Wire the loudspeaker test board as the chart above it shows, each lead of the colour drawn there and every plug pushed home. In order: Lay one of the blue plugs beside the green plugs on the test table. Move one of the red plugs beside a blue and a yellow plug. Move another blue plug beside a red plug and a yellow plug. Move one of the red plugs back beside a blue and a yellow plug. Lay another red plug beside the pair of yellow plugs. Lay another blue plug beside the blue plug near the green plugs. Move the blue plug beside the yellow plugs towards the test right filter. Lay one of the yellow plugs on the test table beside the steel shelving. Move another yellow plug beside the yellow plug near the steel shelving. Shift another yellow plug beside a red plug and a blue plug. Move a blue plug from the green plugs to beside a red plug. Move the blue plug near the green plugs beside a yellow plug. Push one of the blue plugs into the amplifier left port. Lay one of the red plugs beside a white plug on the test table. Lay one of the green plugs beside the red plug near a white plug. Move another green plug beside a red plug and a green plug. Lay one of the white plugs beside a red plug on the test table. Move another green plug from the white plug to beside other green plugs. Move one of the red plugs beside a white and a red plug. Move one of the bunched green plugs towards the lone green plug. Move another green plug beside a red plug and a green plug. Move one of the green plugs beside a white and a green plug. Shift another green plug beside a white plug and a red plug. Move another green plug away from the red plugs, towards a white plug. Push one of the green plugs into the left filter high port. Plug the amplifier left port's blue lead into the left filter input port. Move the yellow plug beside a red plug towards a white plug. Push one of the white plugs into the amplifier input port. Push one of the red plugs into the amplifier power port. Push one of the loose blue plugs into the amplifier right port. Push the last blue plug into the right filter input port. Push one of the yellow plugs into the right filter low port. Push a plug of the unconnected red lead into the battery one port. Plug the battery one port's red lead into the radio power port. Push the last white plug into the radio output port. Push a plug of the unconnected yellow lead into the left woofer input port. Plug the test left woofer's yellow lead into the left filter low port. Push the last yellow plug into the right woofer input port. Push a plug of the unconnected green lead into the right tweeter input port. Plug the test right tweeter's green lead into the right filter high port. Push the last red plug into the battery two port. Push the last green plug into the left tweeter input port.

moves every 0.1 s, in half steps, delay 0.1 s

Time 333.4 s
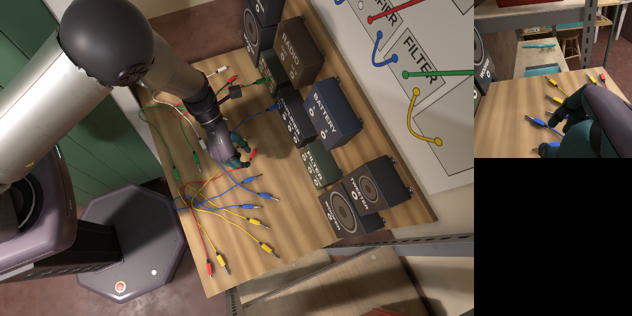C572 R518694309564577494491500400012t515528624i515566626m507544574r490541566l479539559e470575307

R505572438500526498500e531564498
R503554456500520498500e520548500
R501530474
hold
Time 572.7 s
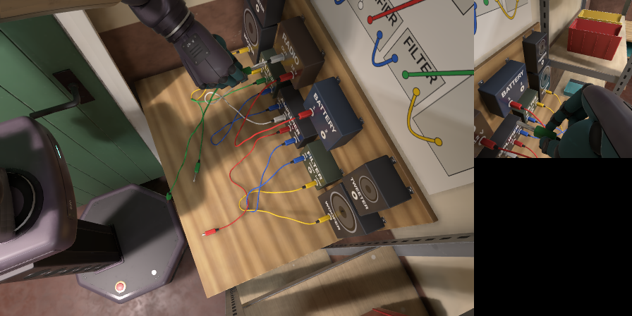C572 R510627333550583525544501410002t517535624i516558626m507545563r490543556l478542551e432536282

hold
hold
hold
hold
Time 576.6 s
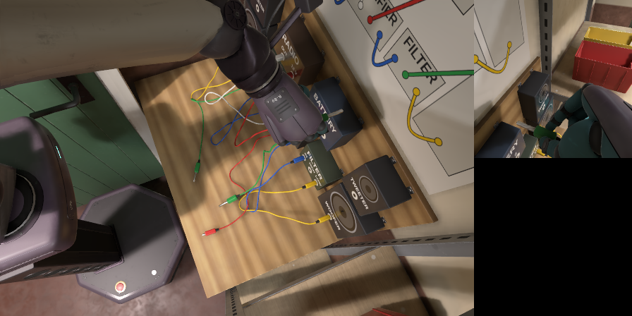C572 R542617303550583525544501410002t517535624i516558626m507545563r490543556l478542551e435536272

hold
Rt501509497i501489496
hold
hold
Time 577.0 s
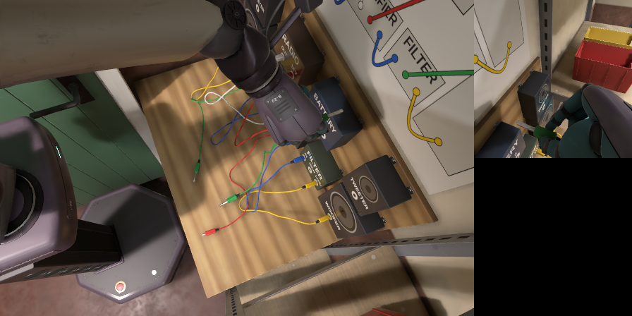C572 R542617303550583525544501410002t517535624i516558626m507545563r490543556l478542551e435536272

hold
hold
hold
hold
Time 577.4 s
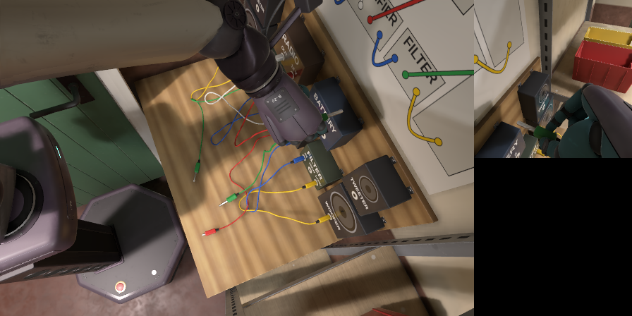C572 R542617303550583525544501410002t516534624i516557626m507545563r490543556l478542551e435536272

hold
hold
hold
hold
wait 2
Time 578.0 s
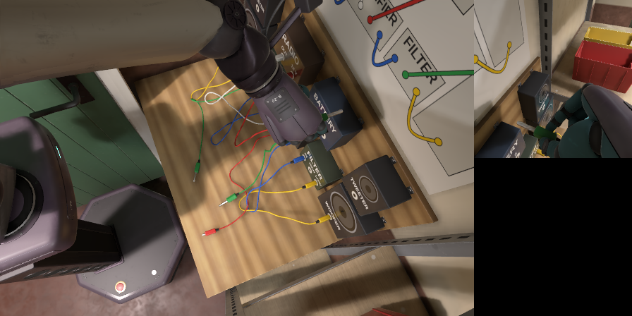C572 R542617303550583525544501410002t516534624i516557626m507545563r490543556l478542551e435536272

R493496494500504500500
R488496491500508500500
R476492487500514500500
R467490481500520500500
R456486475500528500500
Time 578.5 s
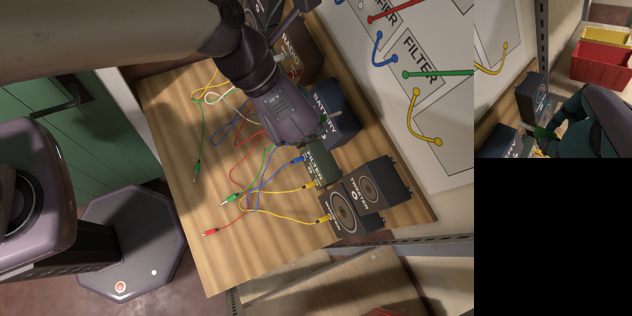C572 R540617302551583523541501409002t516534624i516557626m507545563r490543556l478542551e434536272

R446484466500534500500
R438480463500540500500
R431478459498544500500t501512497
R431474457498548500500t501514496i502487496
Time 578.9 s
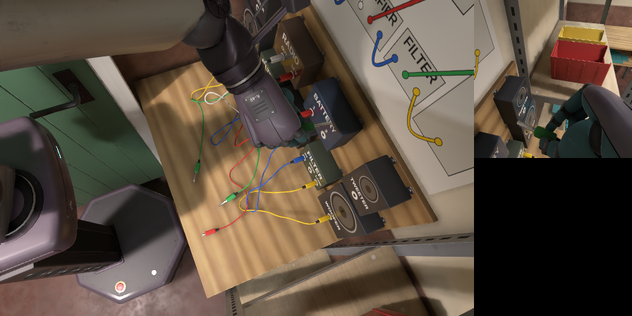C572 R533614297554583515525501403002t516534624i516557626m507545563r490543556l478542551e430534273

R433470458500548500500t501516495i503485495
R439466461500546500500t501518494i503482493
R443460462500544500500t502519493i504480492
R448458463500544502500t503521492i504478491
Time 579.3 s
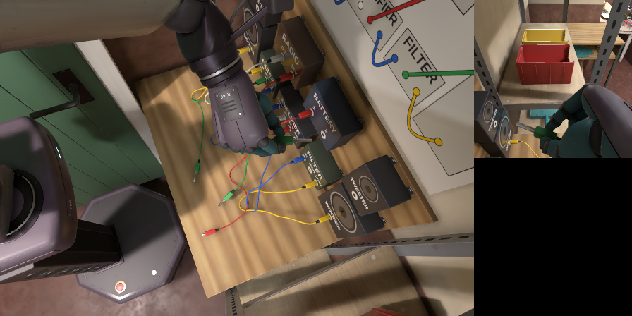C572 R523610291557583500500500400001t516535624i516558626m507545563r490543556l478542551e425533273

R452454466500542502500
R454454466500542502500i501479490
R455456468500540500500
R456458475500536500500
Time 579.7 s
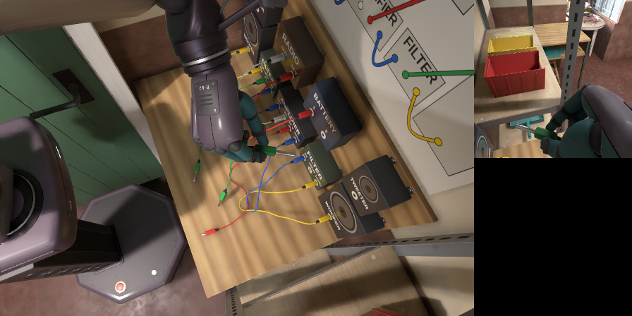C572 R516603285555583487478500403001t515535624i516557626m507545563r490543556l478542551e422532273

R457462481500532500500
R457468491500526500500t504518493i503483493
R457472499500520500500t503512496i502489496
R459478510500514500500t503510497i501491497
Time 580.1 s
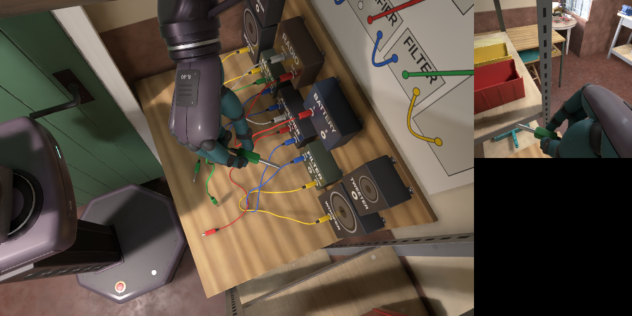C572 R509597282552583478460500408001t515535624i516557625m507545563r490543556l478542551e421532273

R459482518500510500500
R461486522
R462488525500506500500
R462488527
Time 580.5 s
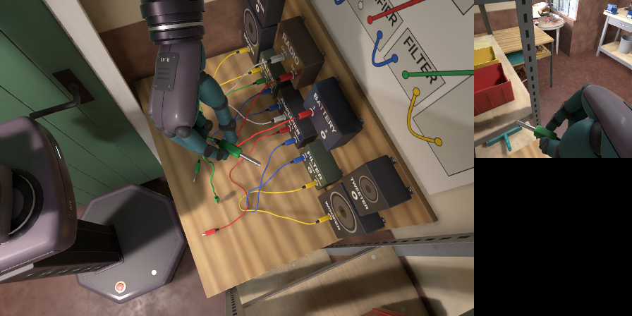C572 R503594284550583474454500411002t516535624i516558626m507545563r490543556l478542551e418531273

R462490527
R464490527500504500500
R467492524
R471492521
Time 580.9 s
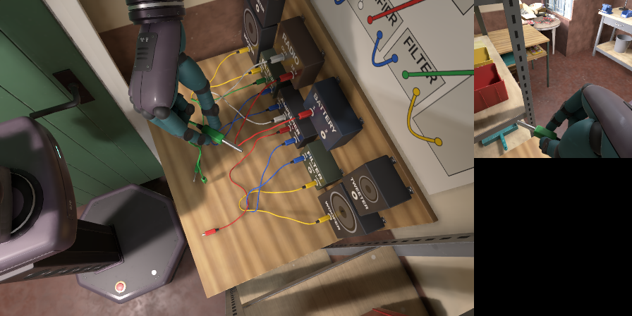C572 R497593288550583473453500412002t516535624i516558626m507545563r490543556l478542551e417531274

R476494516
R481494510
R486496507502502500500
hold
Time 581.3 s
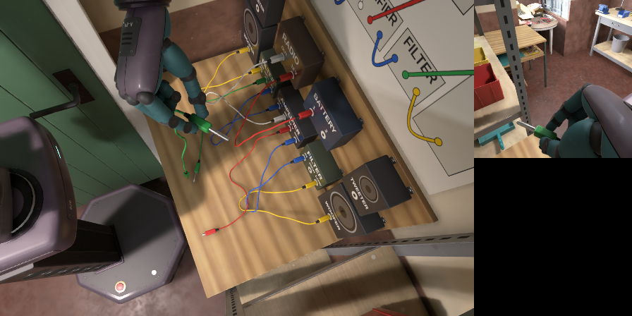C572 R493592292549583473452500412002t516535624i516558626m507545563r490543556l478542551e416531274

hold
hold
hold
hold
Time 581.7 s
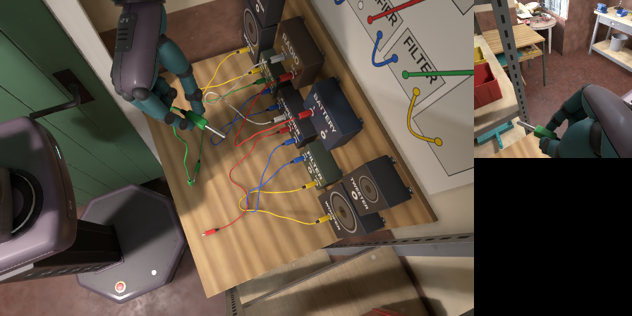C572 R492592292549583473451500413002t516535624i516558626m507545563r490543556l478542551e416531274

hold
hold
hold
hold
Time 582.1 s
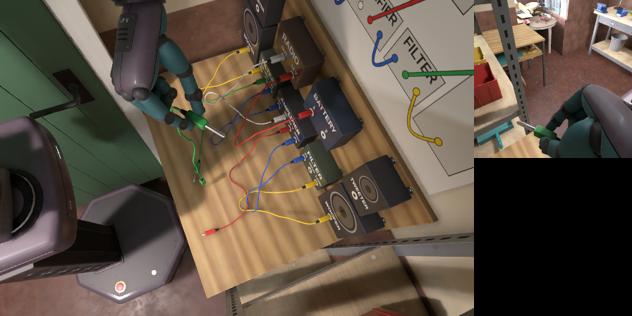C572 R492592292549583473451500413002t516535624i516558626m507545563r490543556l478542551e416531274

hold
hold
hold
Rt501510497
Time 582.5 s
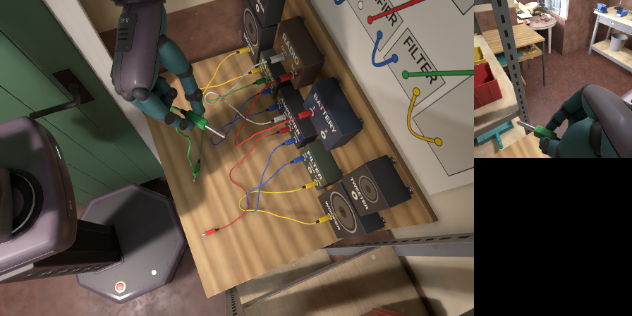C572 R492592292549583473451500413002t516535624i516558626m507545563r490543556l478542551e416531274

hold
hold
hold
hold
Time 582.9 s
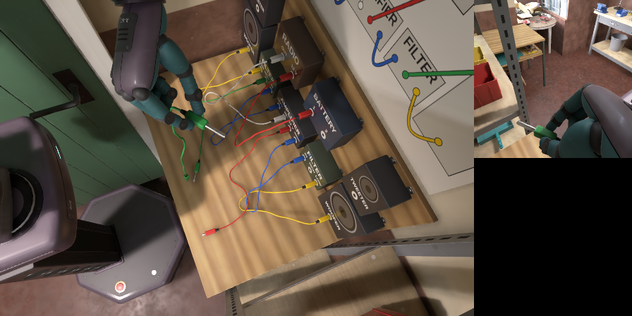C572 R492592292549583473451500413002t516535624i516558626m507545563r490543556l478542551e416531274

hold
hold
hold
hold
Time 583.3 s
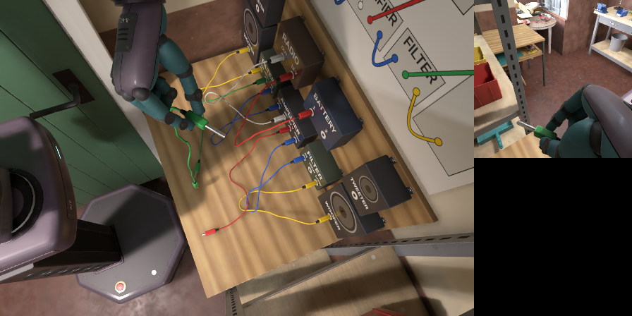C572 R492592292549583473451500413002t516535624i516558626m507545563r490543556l478542551e416531274

hold
hold
hold
hold
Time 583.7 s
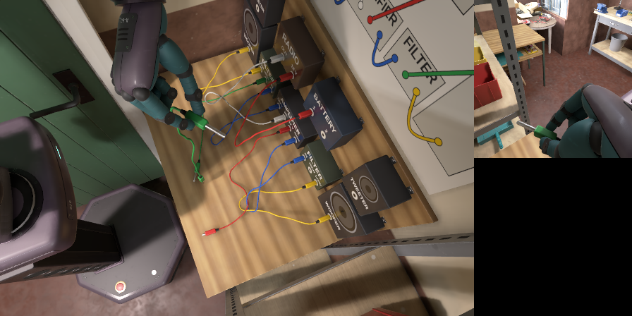C572 R492592292549583473451500413002t516535624i516558626m507545563r490543556l478542551e416531274

hold
hold
hold
hold
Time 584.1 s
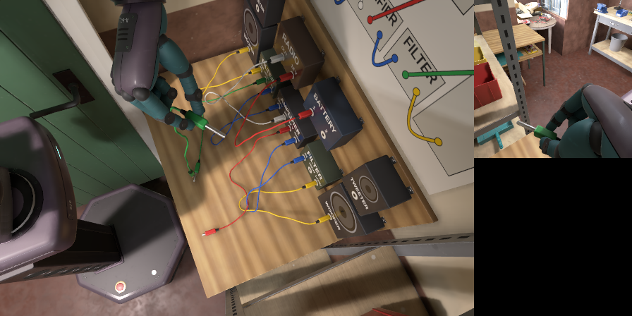C572 R492592292549583473451500413002t516535624i516558626m507545563r490543556l478542551e416531274

hold
hold
hold
hold
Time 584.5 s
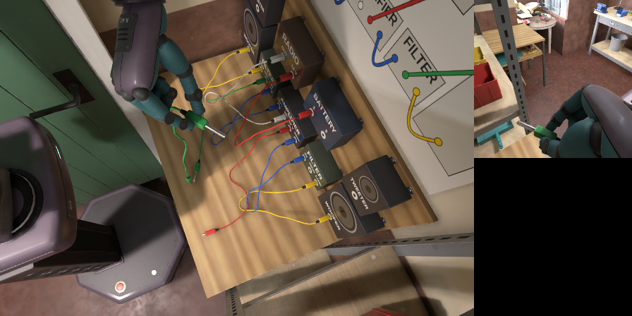C572 R492592292549583473451500413002t516535624i516558626m507545563r490543556l478542551e416531274

hold
hold
Rt500510497
hold
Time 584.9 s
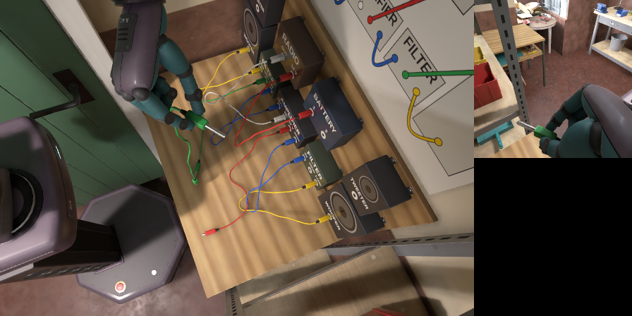C572 R492592292549583473451500413002t516535624i516558626m507545563r490543556l478542551e416531274

hold
hold
hold
hold
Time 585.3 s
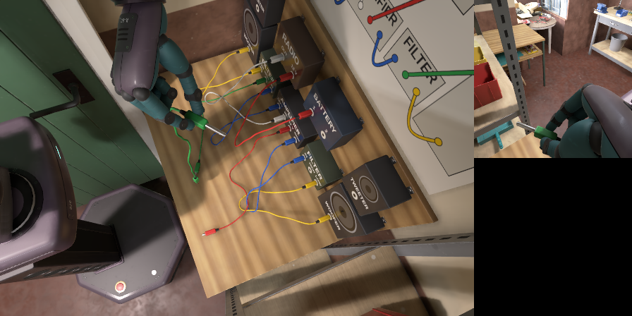C572 R492592292549583473451500413002t515535624i516558626m507545563r490543556l478542551e416531274

hold
hold
hold
hold
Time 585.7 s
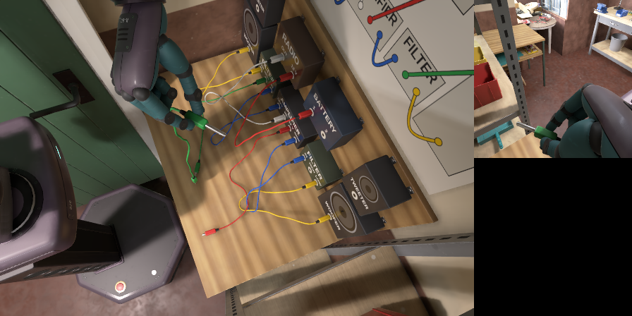C572 R492592292549583473451500413002t515535624i516558626m507545563r490543556l478542551e416531274

hold
hold
hold
hold
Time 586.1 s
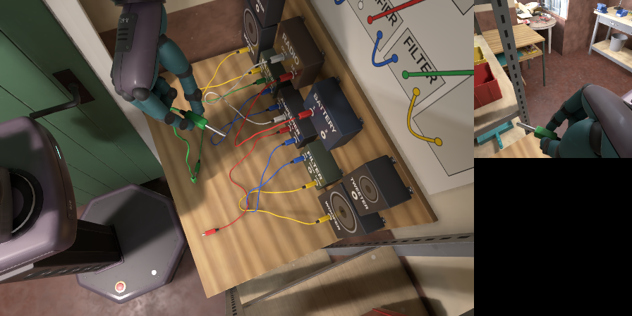C572 R492592292549583473451500413002t515535624i516558626m507545563r490543556l478542551e416531274

R501500494
R502500490
R506502483
R509502475
R515504468
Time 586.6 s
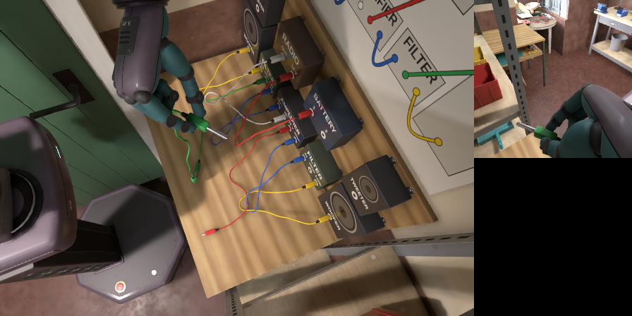C572 R493592291549583473451500413002t515535624i516558626m507545563r490543556l478542551e416531274

R517506465
R520508461t502511497
R518510461500498500500
R519516459
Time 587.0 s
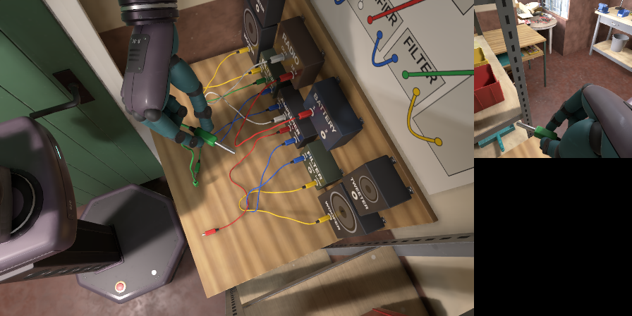C572 R496593286549583473451500413002t515535624i516558626m507545563r490543556l478542551e415531273

R519522457500496500500
R520528455500494500500
R520534453500492500500
R522538445500490500500
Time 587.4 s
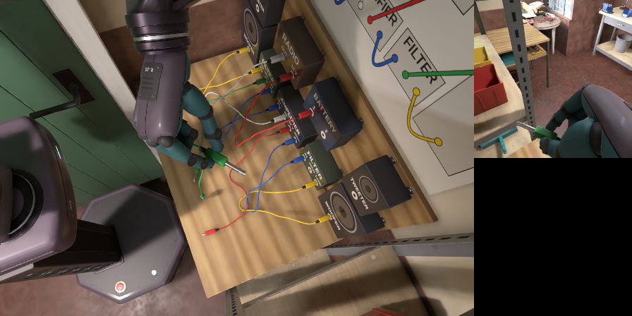C572 R499597280550583474453500412002t516535624i516558626m507545563r490543556l478542551e415531273

R523542439500486500500
R524544435500484500500t502512496i502489496
R522544431500482502500t502514495i502487495
R522546431500482502500t502516494i502485494
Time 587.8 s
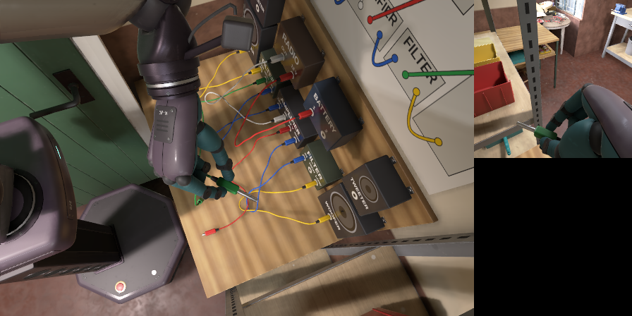C572 R503603271551583477459500409001t516535624i516558626m507545563r490543556l478542551e414531272

R526548434500482502500t502518494i503483494
R529554439500478500500t502520493i503481493
R533560448500474500500t503521492i504479492
R538568455500470502500i504478491
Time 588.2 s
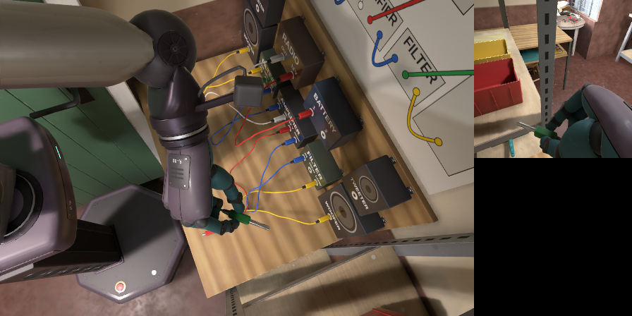C572 R508611261552583483469499405001t516536624i516558626m507545563r490543556l478542551e413531271

R542574464500468502500
R546578473502464502500
R551580480502462502500
R555578491502460502500
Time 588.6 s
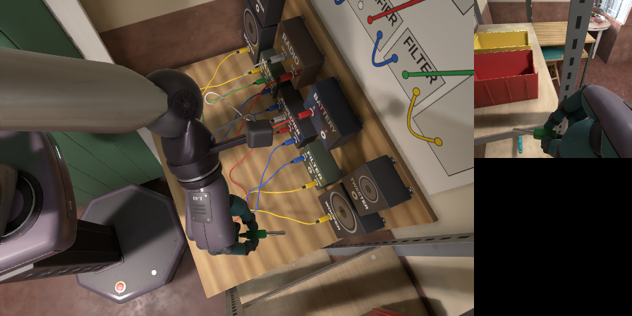C572 R515623256553584492486499401000t514536624i519558626m507545563r490543556l478542551e418531270

R561574500500460502500t506521492e566516485
R569572514500460502500
R575570524500458502500
R577568530502458502500
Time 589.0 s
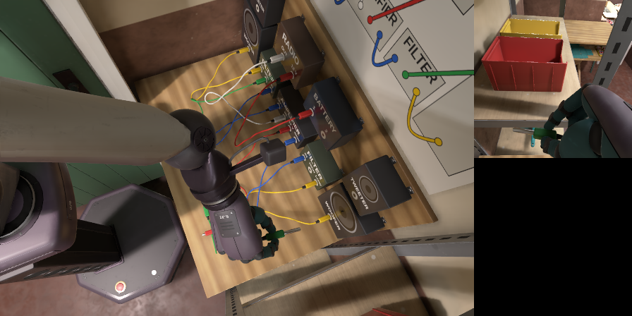C572 R525635257553585503508499400000t515536624i519558626m507545563r490543556l478542551e427534268

R581564535502458502500
R582562537502460502500
R584558538500462500500t507521491
R584554538500466500500
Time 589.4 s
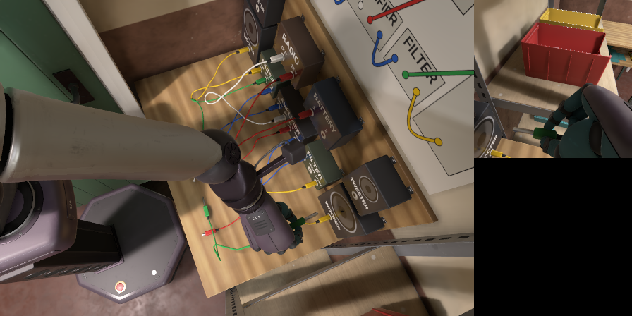C572 R537645263549586515530500404000t515536624i519558626m507545563r490543556l478542551e440538267

R582546537500472500500
R574536536500480500500
R565528532500486500500
R548518522
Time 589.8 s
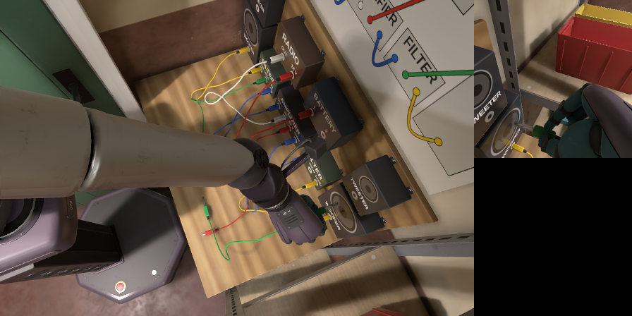C572 R550652269545586522543500410000t519536624i519558626m507545563r490543556l478542551e451545266

R534510515t502514495i500484494
R519504508t500509497i499489496
hold
Ri500490496
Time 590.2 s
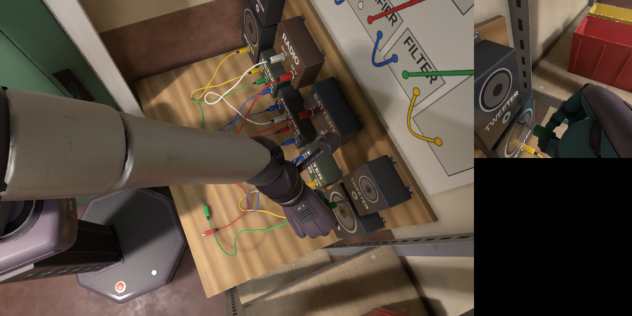C572 R555654271545586523545500411001t519535624i516558626m507545563r490543556l478542551e457549266

hold
hold
hold
hold
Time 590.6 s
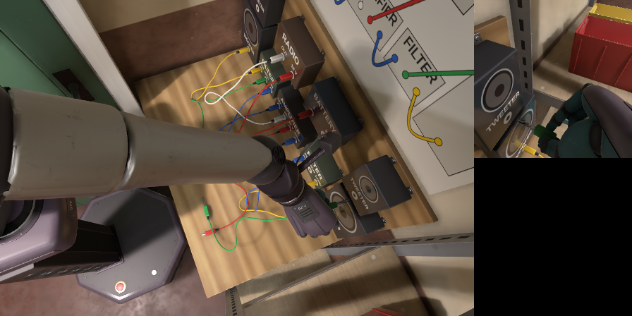C572 R556654272545586523545500411001t519535624i516558626m507545563r490543556l478542551e457549267

hold
hold
R496498501t499510497
hold
